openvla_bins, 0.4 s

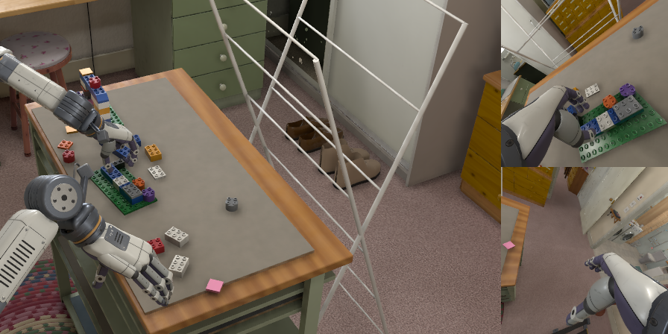R -200 200 1236, -4 79 61, 100 8 -5, 96, tips 15 -12 123, 21 106 124, 4 106 125, -13 107 122, -28 104 102. L -334 -7 1874, -6 79 60, -78 35 -53, 41, tips 15 -18 124, 24 -74 125, 6 -74 125, -9 -39 64, -21 -39 57. Base. Camera 1214, 4 -79 -61

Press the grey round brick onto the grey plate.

128 128 128 128 128 128 255 128 128 128 128 128 128 128 128 128 128 128 128 128 128 128 196 143 112 128 128 126 109 128 128 128 128 128 128 128 128 128 127 127 129 128 128 130 128 128 128
